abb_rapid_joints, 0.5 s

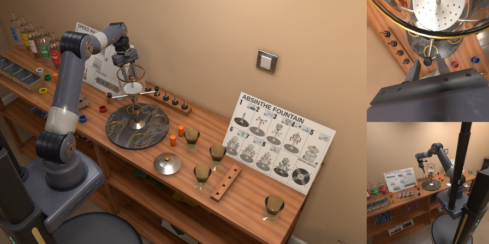R joints -18 50 55 -13 83 -54, 592 126 238, -7 -25 -97, -96 27 0, 42. Torso joints 539. Base. Camera -372 -870 1290, 58 41 -71, 58 -82 0
MoveAbsJ [-18.3,50.0,55.3,-12.6,83.4,-53.9], vmax, fine, tool0;
g_MoveTo 41.8;
Set_torso [539.0];
Set_base [0.0,0.0,0.0];

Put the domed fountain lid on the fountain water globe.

MoveAbsJ [-17.6,48.2,49.6,-12.6,90.5,-56.2], vmax, fine, tool0;
Set_base [0.1,0.2,0.0];
